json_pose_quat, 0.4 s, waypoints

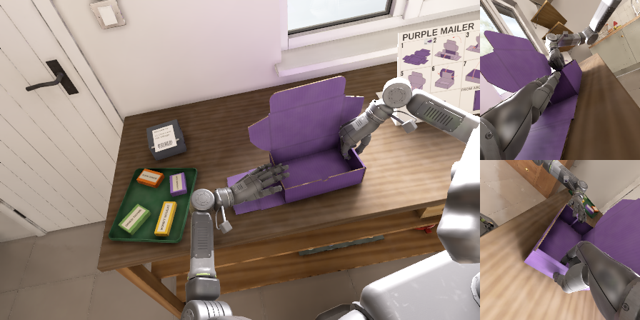R 514 -163 51, -1 -3 -100, 13 99 -3, 0, tips 16 39 123, 16 58 123, 6 45 63, -11 43 56, -22 41 51. L 515 116 -5, -3 -63 -78, -15 77 -62, 27, tips 56 -104 74, 26 -140 101, 4 -153 102, -16 -143 100, -40 -122 85. Base. Camera 37 274 770, 65 -12 -75, -33 -93 -14
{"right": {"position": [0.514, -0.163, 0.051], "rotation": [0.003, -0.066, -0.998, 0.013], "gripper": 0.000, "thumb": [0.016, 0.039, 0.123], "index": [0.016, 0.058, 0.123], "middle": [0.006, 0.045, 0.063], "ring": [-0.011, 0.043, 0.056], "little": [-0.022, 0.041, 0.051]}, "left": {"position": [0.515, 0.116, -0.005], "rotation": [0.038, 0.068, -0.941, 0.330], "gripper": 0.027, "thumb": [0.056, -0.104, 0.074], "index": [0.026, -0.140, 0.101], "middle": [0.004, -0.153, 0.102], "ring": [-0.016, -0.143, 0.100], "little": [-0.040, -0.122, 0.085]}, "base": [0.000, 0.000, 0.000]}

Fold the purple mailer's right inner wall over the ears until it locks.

{"right": {"position": [0.515, -0.166, 0.047], "rotation": [-0.006, -0.069, -0.989, -0.127], "thumb": [0.020, 0.054, 0.117], "index": [0.017, 0.054, 0.122]}, "left": {"position": [0.513, 0.117, -0.025], "rotation": [0.051, 0.076, -0.948, 0.306], "gripper": 0.012, "thumb": [0.056, -0.103, 0.074], "index": [0.027, -0.129, 0.110], "middle": [0.004, -0.153, 0.101], "ring": [-0.022, -0.140, 0.102]}}
